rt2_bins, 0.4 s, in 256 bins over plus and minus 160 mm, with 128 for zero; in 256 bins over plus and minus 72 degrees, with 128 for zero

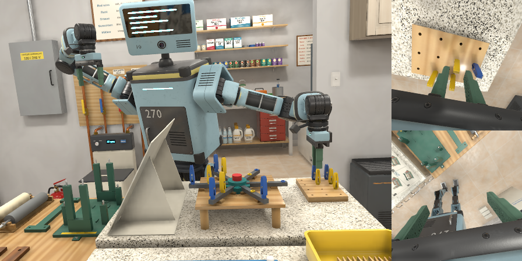R 326 -191 1317, 0 0 -100, 0 -100 0, 110. L 154 699 991, 0 0 -100, -90 -43 0, 28. Base. Camera 1292 885 1336, -85 -50 -18, -50 86 -6

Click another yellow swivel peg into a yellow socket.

0 128 128 128 128 128 128 0 127 129 100 128 128 129 189 128 128 128
